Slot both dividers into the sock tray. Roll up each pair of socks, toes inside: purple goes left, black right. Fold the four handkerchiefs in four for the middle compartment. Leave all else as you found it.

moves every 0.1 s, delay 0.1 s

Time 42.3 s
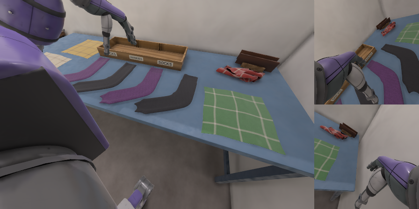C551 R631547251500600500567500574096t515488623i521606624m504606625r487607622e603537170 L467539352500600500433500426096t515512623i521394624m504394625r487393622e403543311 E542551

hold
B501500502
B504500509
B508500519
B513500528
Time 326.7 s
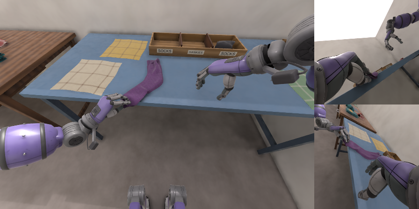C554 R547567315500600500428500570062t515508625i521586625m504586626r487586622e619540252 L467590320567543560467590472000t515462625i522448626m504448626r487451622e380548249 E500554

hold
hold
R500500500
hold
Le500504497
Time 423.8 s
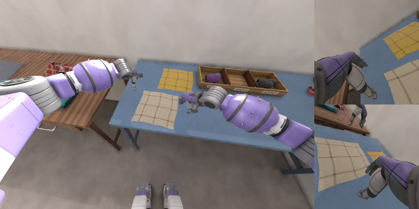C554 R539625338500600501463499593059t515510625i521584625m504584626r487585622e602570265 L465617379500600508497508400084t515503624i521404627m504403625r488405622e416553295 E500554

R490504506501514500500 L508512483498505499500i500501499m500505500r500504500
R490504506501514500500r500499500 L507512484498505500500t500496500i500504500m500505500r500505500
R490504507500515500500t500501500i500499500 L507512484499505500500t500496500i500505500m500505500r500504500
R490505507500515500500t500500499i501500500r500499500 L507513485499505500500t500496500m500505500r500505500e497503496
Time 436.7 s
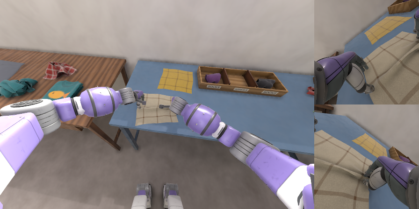C554 R527645348500600503523497597000t515545622i521557625m504556624r487553622e575588270 L472640356501600502483502401052t515487624i521420625m504420625r487419622e413564287 E500554

L503503494499495500500t501490499i500505500m500502500r500505500
L503505494499495501500t500497500i500504500m500504500r500504500
L502508496500496501500t500495500i500504500m500502500
L501508498500498500500t500502500i500501500
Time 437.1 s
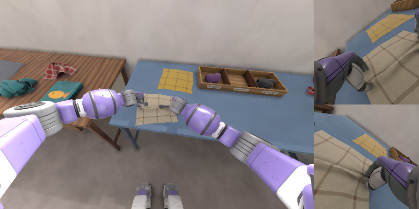C554 R527645348500600503523497597000t515545622i521557625m504556624r487553622e575588270 L474642354500600502490501400042t515480624i521424625m504423625r487424622e414567286 E500554

L500507499m500502500
L500505500t500502500
hold
hold
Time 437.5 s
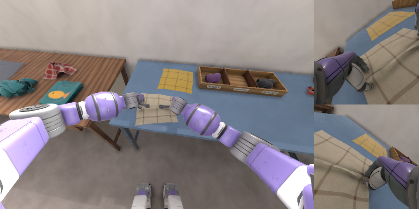C554 R527645348500600503523497597000t515545622i521557625m504556624r487553622e575588270 L474644353500600502492501400042t515481624i521425625m504425625r487424622e415568286 E500554

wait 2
L500502501
L500503501
L500504500
L500504500
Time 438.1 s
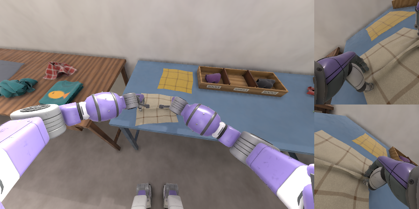C554 R527645348500600503523497597000t515545622i521557625m504556624r487553622e575588270 L474645353500600502491502400042t515482624i521425625m504425625r487424622e415569286 E500554

L500505500
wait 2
L499504500
hold
Lr500503500
Lt501492499i500505499m500502499r500506500
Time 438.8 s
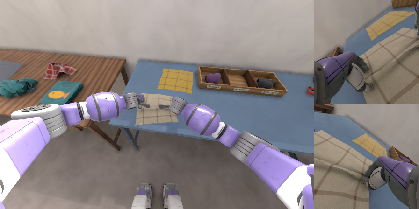C554 R527645348500600503523497597000t515545622i521557625m504556624r487553622e575588270 L474645354500600501491501400042t514482624i521425625m504425625r487424622e416569286 E500554

Lt502482497i500510498m500505499
L499503500t503474494i499514497m500507499
Lt502478494i499512498m500507499r500503500
L500502500i500509498m500507499r500505500
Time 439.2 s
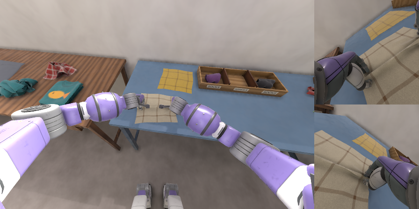C554 R527645348500600503523497597000t515545622i521557625m504556624r487553622e575588270 L474645353500600501491501400013t517462620i520437623m504431624r487430622e415569286 E500554

L500503500t500499501i500503500m500505500r500506500
Lt499506503i500499501r500506500
L500503500t499509504i500497502m500501501r500505500
L500504500t499508503r500504500
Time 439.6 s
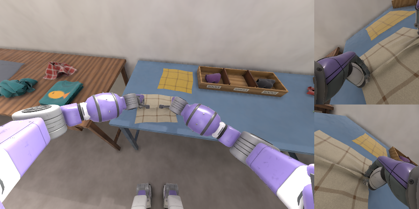C554 R527645348500600503523497597000t515545622i521557625m504556624r487553622e575588270 L474646354500600502491502400005t516459620i520442623m504437623r487437622e416569286 E500554

Lt499506503m500499502
Lt499506502i501496502r500502500
Lr500501500
Lt499508502i500495501m500497501r500497500
Lt499509502i500493501m500496501r500493500
Lt499510502i500492501m500495501r500492500
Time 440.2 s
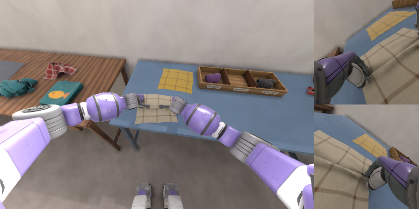C554 R527645348500600503523497597000t515545622i521557625m504556624r487553622e575588270 L474645354500600502491502400010t515464622i521440624m504437624r487439622e416569286 E500554

L499504499t500511502i500493501
Lt500512502i500494501m500496501
Lt500504502i500497501m500499501r500503500
Lt500494500i500503500m500502500r500505500
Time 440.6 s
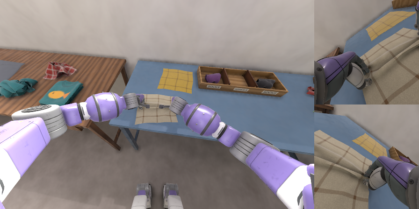C554 R527645348500600503523497597000t515545622i521557625m504556624r487553622e575588270 L474645354500600502491502400022t515469623i521433625m504433625r487432622e416569286 E500554

Lt501484496i500509498m500505499
L499504499t502478492i500513496m500507497r500503500
Lt502481492i500511496m500506498r500503500
Li500507498m500504499
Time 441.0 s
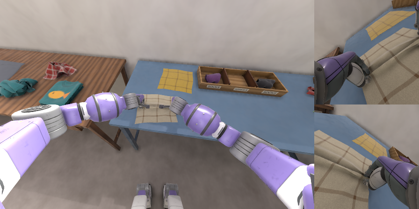C554 R527645348500600503523497597000t515545622i521557625m504556624r487553622e575588270 L474645353500600502491502400001t516455620i521441623m504438623r487437622e416569286 E500554

L500503500t501493497
Lt501496499r500501500
L500504500t501499500i499504499m500502500r500502500
Lt501502502i499501500m500500501
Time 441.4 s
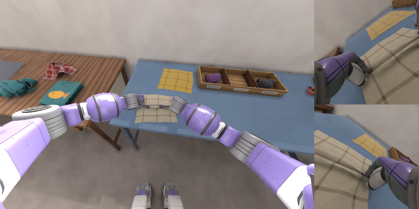C554 R527645348500600503523497597000t515545622i521557625m504556624r487553622e575588270 L474646354500600502491502400000t515450618i521443623m504441623r487440622e416569286 E500554

Lt501506503i500499501m500499501r500502500
Lt501507504i500498502m500498502
Lt501501501i500500501m500499501r500501500
Lt502492497i500504499m500502500r500501500
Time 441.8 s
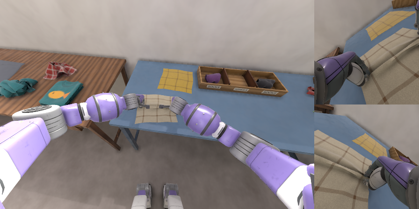C554 R527645348500600503523497597000t515545622i521557625m504556624r487553622e575588270 L474645354500600502491502400000t515456621i521444623m504442623r487442622e416569286 E500554

Lt503486494i500507497m500504499r500502500
Lt503486494i500508497m500504499
hold
Lm500502499
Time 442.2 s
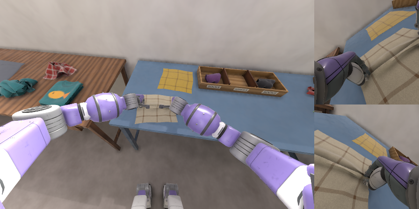C554 R527645348500600503523497597000t515545622i521557625m504556624r487553622e575588270 L474645354500600502491502400000t515452620i521445623m504445623r487444622e416569286 E500554

L500504499t503488494i499509497m500503499r500501500
hold
Lt503488494
L500504499r500501500
Lt503487494
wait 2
R500500499 L500500499
R500496499499499500500 L500496499
R500490500500498500500 L500490501500500500500i499510496m500503499
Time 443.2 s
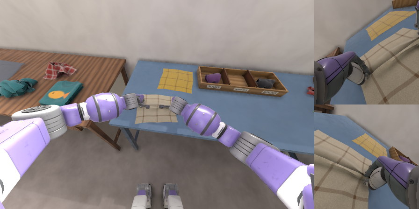C554 R527645348500600502523498597000t515545622i521557625m504555624r487553622e576588270 L474645353500600502491502400000t515451620i521444624m504445623r487446622e415569285 E500554

R501486501501497499500 L500485501501501500500i499511496
R501485500501497499500 L499484501501501500500r500501500
R500485500500498500500 L500485501501501500500t500510504i500498501m500498502r500503500
R500490500500499500500 L500491500t500507504i500501501m500501502r500504500
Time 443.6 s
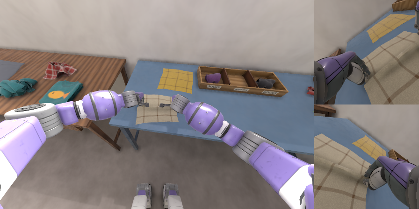C554 R527639348501600504519496598000t515545622i521557625m504555624r487553622e578586270 L473639354500600503491503400000t514451620i521444624m504445623r487446622e413566286 E500554

Li500502501m500502502r500502500
Lt501500502i500503501m500504501
R500500500 L500500500i500505500m500504500
R500501500 Lt501505500i500499499m500497499r500494500
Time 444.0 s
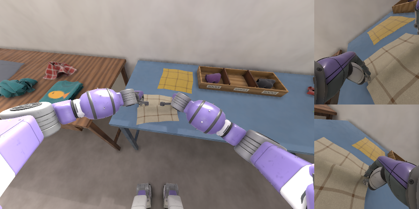C554 R527637348501600504518496598000t515545622i521557625m504555624r487553622e578586270 L473637354500600503490503401000t514458624i521445626m504447626r487449622e412566286 E500554

R500506500 L500500498i500498499
R500510499499501500500 L501500496499500500500t500503500i500498500m500496500r500496500
R500512499498502501500 L501499494t500504500i500496500m500496500r500496500
R500510500t503515493 L501499494499501500500t500504500i500496500m500496500
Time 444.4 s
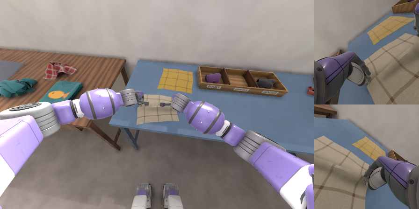C554 R527640348501600503520497598000t515545622i521557625m504555624r487553622e577587270 L474637352500600503490503401003t515462625i521444625m504444625r487443622e412566285 E500554

R500506500t502507497i500492497m500498499r500502500 L501500495
Rt500494502i500501500m500504501r500507500 L501500496499500500500t500503500r500498500
R500502499t500487502i500505500m500507501r500509500 L501500496
Rt500486503 L501500496499500500500i500499500m500499500r500498500
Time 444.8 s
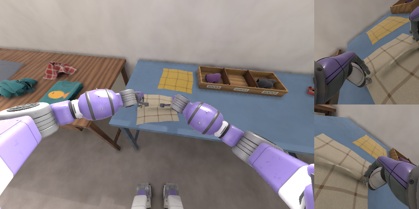C554 R527642348500600502520498598000t515542622i521557625m504557625r487557622e577587270 L474636350500600502490502401011t515466624i521440625m504441625r487440622e411566285 E500554

R500501499t500488502i500507501m500507501r500507500 L500501497
Rt500495501i500504501m500503501r500504500 L500500497t500501500i500498500m500498500
R500500499t500494500i500506500m500506500r500506500 L501500496
Rt500497500i500502500m500502500r500503500 L501500496t500502500r500499500
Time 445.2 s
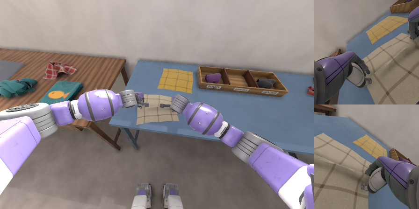C554 R527642347500600502520498598020t515529625i521564626m504565626r487565622e577587269 L474636349500600501489501401012t515467624i521439625m504439625r487439622e411566284 E500554

R500500499t500493500i500506500m500507500r500507500 L500500496499500500500t500501500
R500499499t500498500i500502500m500502500r500502500 L500500496t500502500i500499500m500499500r500498500
R499498499t500493500i500507500m500507500r500506500 L500500495t500501500
R499494497499499500500r500505500 L501500492t500502500i500497500m500497500r500498500
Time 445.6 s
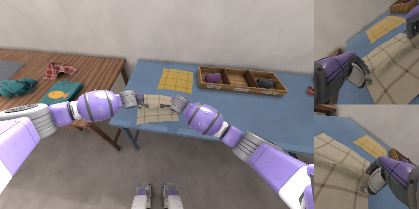C554 R527642347500600502520498598031t515524625i521570625m504570626r487571622e577587269 L474636347500600500489500401016t515469624i521438625m504438625r487437622e410566284 E500554

R498485495499498500500 L502500488t500502500i500498500
R497481492499497500500t500501500i500499500m500499500r500499500 L502500485r500499500
R496488490499497500500 L501501487
R497495490499497500500t500505500i500495500m500495500r500496500 L501501490
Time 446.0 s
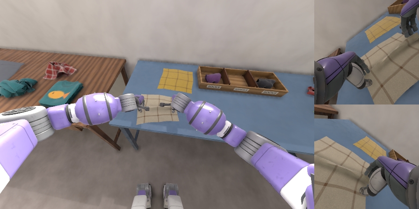C554 R526636345500600501517499598040t515519625i521574626m504575626r487575622e579586269 L475636342500600500489500401020t515471624i521436625m504435625r487435622e408567282 E500554

R496500489499497500500t500506499i500497499m500498499r500494500 L501501491
R496502488500497500500t500502500i500499500m500498500r500499500 L500501492
R496502489500497500500t500501500i500498500m500498500r500496500 L500501493
R497501491t501506499i500496500m500498500r500496500 L500501494e498498500
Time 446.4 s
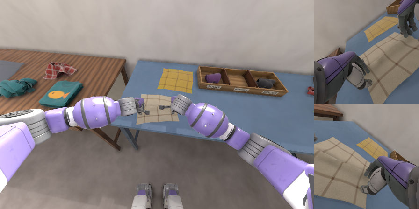C554 R524636339500600500512500599031t515524624i521570625m504571625r487570622e581587267 L475636338500600500489500401020t515471624i521436625m504435625r487435622e407568280 E500554

R497501493500499500500t500501500i500499500r500499500 L500501496
R498502496500499500500t500503500i500496500m500495500r500498500 L500500498
Rt500507498i500496499m500497499r500498500
Rt500499500i500499500m500499500r500498500 L500500499
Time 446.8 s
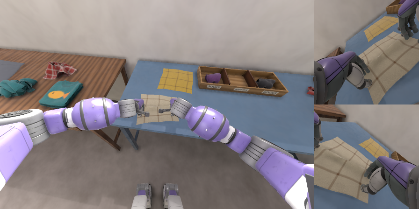C554 R523636337500600500511500599026t515527624i521568625m504568625r487568622e581587266 L475637336500600500489500401020t515471624i521436625m504435625r487435622e407567280 E500554

Rt500502500i500499500m500499500
Rt501510497i500494498m500496499
Rt500499500i500500501m499500500 L500500501
R500500501t500506498i500496499m500498499 B499501499
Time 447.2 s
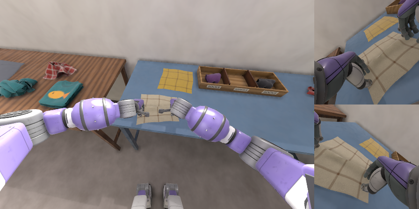C554 R523636337500600500510500599013t516535622i521562624m504564624r487566622e581587266 L475637336500600500489500401020t515471624i521436625m504435625r487435622e407567280 E500554

R501500503500499500500t499495502i500503501m500501501 L501500502 B498502498
R500499504t500505499i500498499m500498500 L501500503500499500500 B497503497
R500499505t500494502i500503501m500501501e501496505 L501500504 B495504496
R500500506500499500500 L501500505500499500500 B494505495
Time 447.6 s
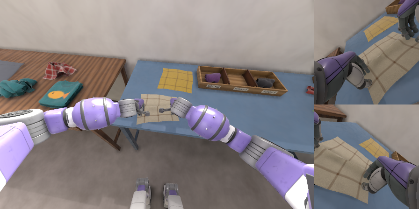C554 R523636338500600500510500600015t515533623i521563625m504564625r487566622e581587266 L475637337500600500490500400020t515471624i521436625m504435625r487435622e407567280 E500554

R501500507 L500500506500499500500 B493505494
R501500509500498500500 L500500507500498500500 B492506493
R501500510500498500500 L501500507 B491508493
R501500511500498500500 L501500508500498500500 B491508492
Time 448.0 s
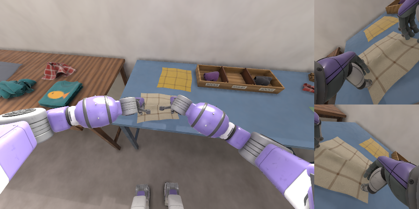C554 R524636342500600500507500600021t515529624i521565625m504565625r487566622e580585268 L476637340500600500492500400020t515471624i521436625m504435625r487435622e409568282 E500554

R500500512500498500500 L501500509 B490509491
R501500513 L501500509500498500500 B489509490
R501500513500498500500 L501499510500498500500 B488510490
R500500514500498500500 L501499510500498500500 B488510490
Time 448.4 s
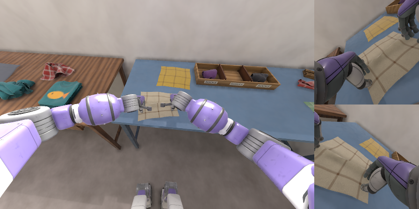C554 R524636347500600500505500600021t515529624i521565625m504565625r487566622e579584271 L476637344500600500495500400020t515471624i521436625m504435625r487435622e411568283 E500554

R500499514500498500500 L501500510500498500500 B488510490
R501500515500498500500 L501501511500498500500 B488511489
R501500514501498500500 L501500511501498500500 B488511489
R500500514500498500500 L500500511500498500500 B488511489
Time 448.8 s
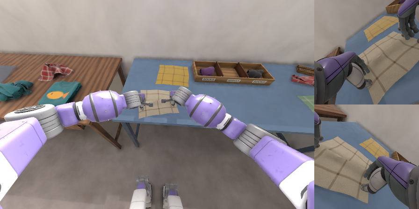C554 R524636354500600500502500600021t515529624i521565625m504565625r487566622e577583274 L477637349500600500498500400020t515471624i521436625m504435625r487435622e414568285 E500554

R500500514500497500500 L500500511500497500500 B488510489
R500500514 L501499510 B488510490
R500501513500498500500 L501500510500498500500e506497506 B488510490
R500499513500498500500 L500500510500498500500 B489509490
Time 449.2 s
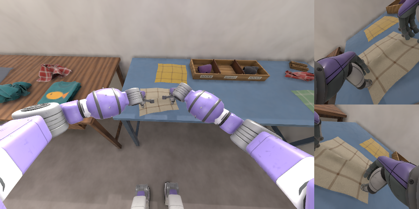C554 R524636360500600500498500600021t515529624i521565625m504565625r487566622e574581278 L477637353500600500501500400020t515471624i521436625m504435625r487435622e417567287 E500554

R499499511500498500500 L499500508500498500500 B490508491
R501500512 L501500508 B490508492
R500500510501499501500 L501500508500499500500 B491508493
R499500508500499501500 L500500507501498500500 B492507493
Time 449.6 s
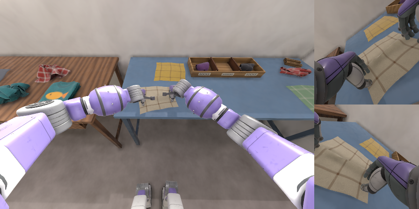C554 R524636365500600500496500600021t515529624i521565625m504565625r487566622e572579281 L477637357500600499504499400020t515471624i521436625m504435625r487435622e419567289 E500554

R499500508500498500500 L500500506 B494506494
R500500507 L500500505500499500500 B495505495
R501501505 L500500504 B496504496
R500500504 L500500503 B496502497
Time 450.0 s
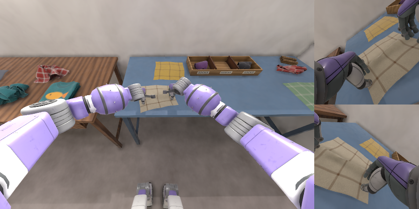C554 R524636368500600500494500600021t515529624i521565625m504565625r487566622e571578283 L477637360500600500506500400020t515471624i521436625m504435625r487435622e421567290 E500554

B497501498
R500500501
hold
hold
